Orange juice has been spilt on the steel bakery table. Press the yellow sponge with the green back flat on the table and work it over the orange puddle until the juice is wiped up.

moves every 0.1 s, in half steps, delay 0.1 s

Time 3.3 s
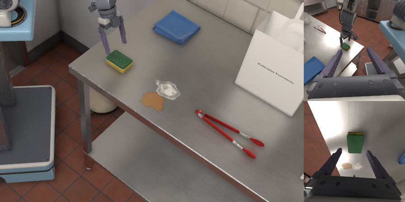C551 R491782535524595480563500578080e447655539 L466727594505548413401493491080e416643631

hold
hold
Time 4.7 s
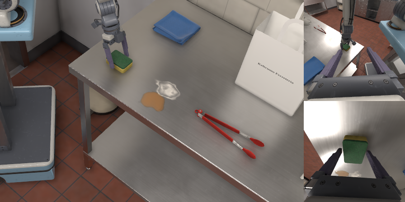C551 R495798532524595481561500579080e459667540 L466727594505548413401493491080e416643631

R500502500500500500466
hold
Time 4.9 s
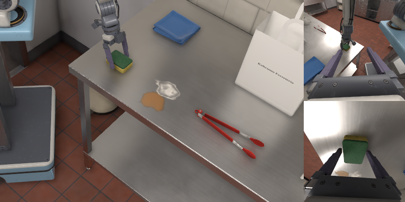C551 R495799532524595481561500579063e459668540 L466727594505548413401493491080e416643631

hold
hold
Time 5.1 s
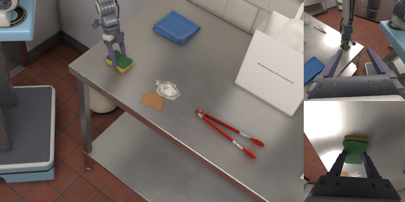C551 R495799532524595481561500579048e459668540 L466727594505548413401493491080e416643631

R500500500
hold
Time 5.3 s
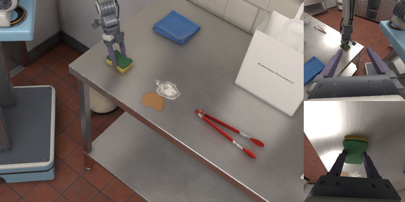C551 R495799532524595481561500579048e459668540 L466727594505548413401493491080e416643631

hold
hold
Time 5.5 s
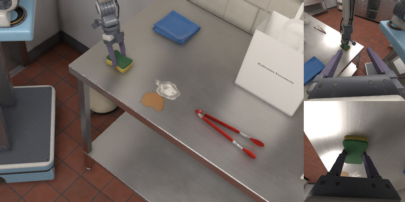C551 R495799532524595481561500579048e459668540 L466727594505548413401493491080e416643631

R514466486
R529434469
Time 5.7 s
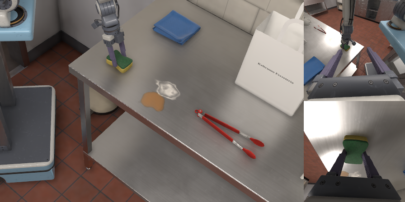C551 R495798532524595481561500579048e459667539 L466727594505548413401493491080e416643631

R553428442
R571450423
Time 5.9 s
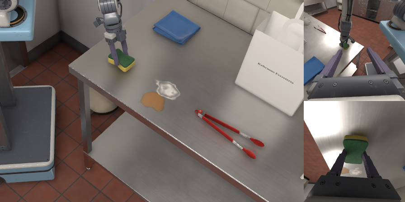C551 R499791528524595481561500579048e456662535 L466727594505548413401493491080e416643631

R587476407
R594490399500498500500
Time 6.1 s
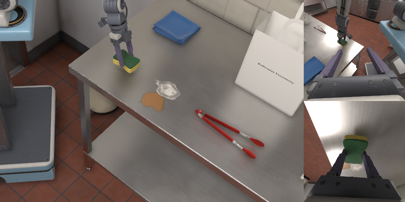C551 R506788521524595481561500579048e457663530 L466727594505548413401493491080e416643631

R594498397
R593506398
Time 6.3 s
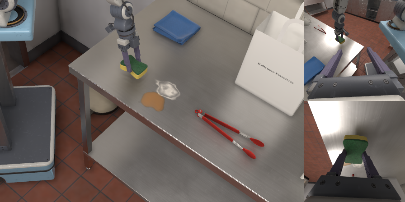C551 R514788512524595481561500579048e459665524 L466727594505548413401493491080e416643631

R581524412
R565542430
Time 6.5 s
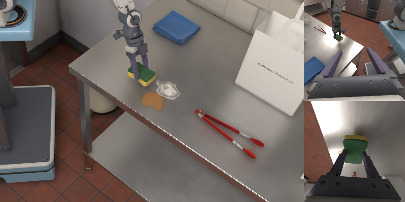C551 R521789504524595481561500579048e462670520 L466727594505548413401493491080e416643631

R543552455
R524552473
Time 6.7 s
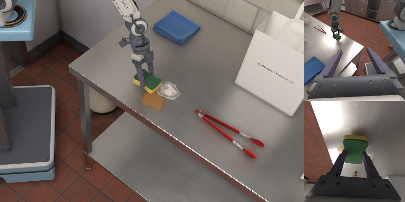C551 R526795499524595481561500580048e465675517 L466727594505548413401493491080e416643631

R511542488
R505530493
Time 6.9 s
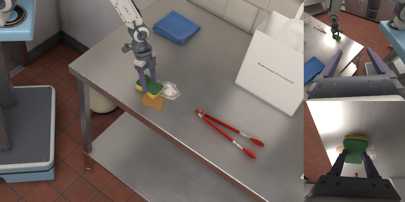C551 R526798498524595481560500580048e467679516 L466727594505548413401493491080e416643631

R503516498
hold
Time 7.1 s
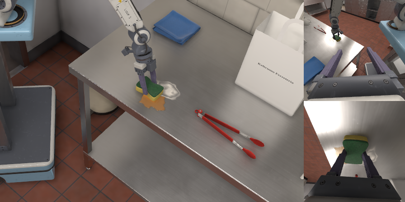C551 R527799498524595481560500580048e467680516 L466727594505548413401493491080e416643631

R500506500
hold
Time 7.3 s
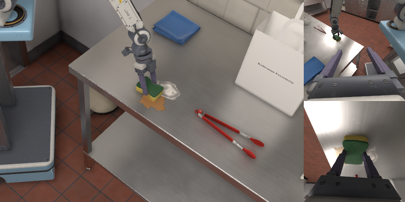C551 R527799498525595481560500580048e468680516 L466727594505548413401493491080e416643631

hold
R513504490
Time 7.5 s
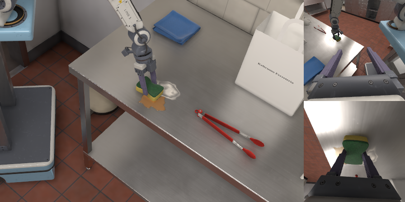C551 R527799498525595481560500580048e468680516 L466727594505548413401493491080e416643631

R528504478
R547504463
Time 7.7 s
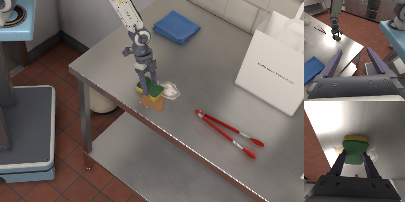C551 R528799497525595481560500580048e468681515 L466727594505548413401493491080e416643631

R559504453
R567504446
